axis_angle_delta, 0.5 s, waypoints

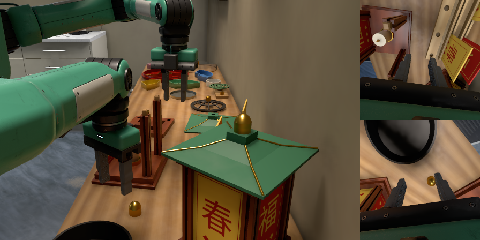R 459 -135 130, 0 1 -100, -77 64 1, 56. L 578 118 229, 0 0 -100, 97 -25 0, 34. Base. Camera 582 -688 472, 1 93 -36, 100 -1 0

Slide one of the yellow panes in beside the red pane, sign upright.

right position: 0.0 0.0 0.0
left position: 9.7 -4.7 -1.8; rotation: 0.12 -0.15 -0.98 2.3
base: 0.0 0.0 0.0
